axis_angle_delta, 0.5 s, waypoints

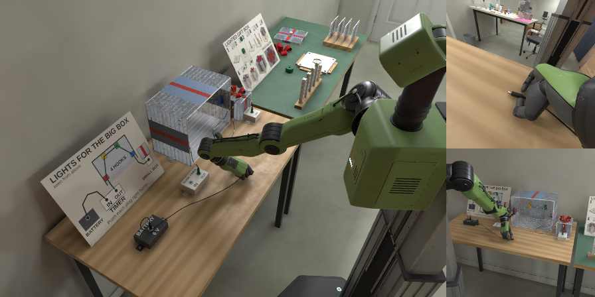R 402 -400 3, -17 -34 -93, -92 39 3, 9, tips 17 30 105, 18 64 107, 6 43 72, -10 40 64. Base. Camera 421 655 1133, 4 -73 -68, -100 -5 -1

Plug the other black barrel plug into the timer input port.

position: -0.4 -0.3 -0.7; rotation: -0.20 -0.98 0.06 0.2; gripper: 1.0; thumb: 0.0 0.0 0.1; index: 0.0 -0.1 0.1; middle: 0.0 0.0 0.2; ring: 0.0 -0.1 0.1
base: 0.0 0.0 0.0
